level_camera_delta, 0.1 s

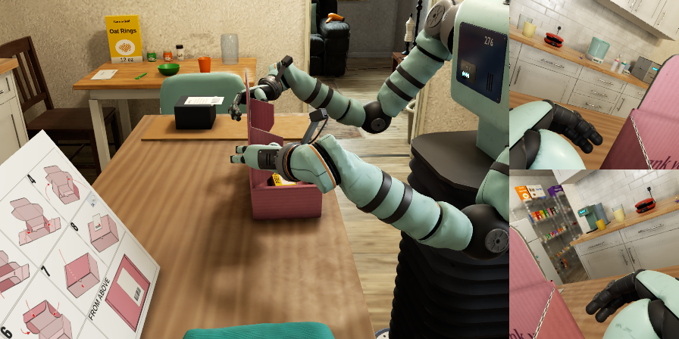R -17 348 1051, 4 34 -94, -100 0 -5, 40, tips 12 15 104, 18 67 105, 4 68 105. L -1 348 818, -4 34 94, 100 0 4, 39, tips 12 -15 104, 18 -66 105, 3 -68 105. Base. Camera 1363, -1 42 91, 100 2 0

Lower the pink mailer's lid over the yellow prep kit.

R505500486500500500488t500504500i500497500m500496499 L503499517500500500490t500497499i500503500m500504499 B500500500
